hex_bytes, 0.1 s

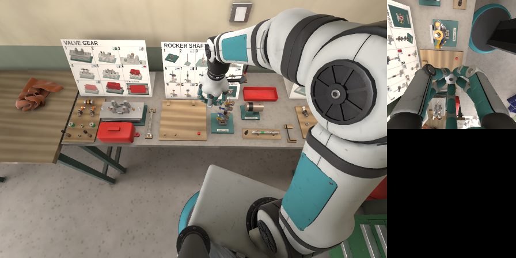R 75 617 429, -1 100 0, -78 -1 -62, 22, tips 0 -19 146, 17 -6 146, 10 15 146, -12 16 145, -18 -6 146. Base. Camera 1705, 0 90 44, 100 0 0

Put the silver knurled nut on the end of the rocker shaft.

88270B7FF7F27FC651F48800800800800800800800800800800800800800800800800800800
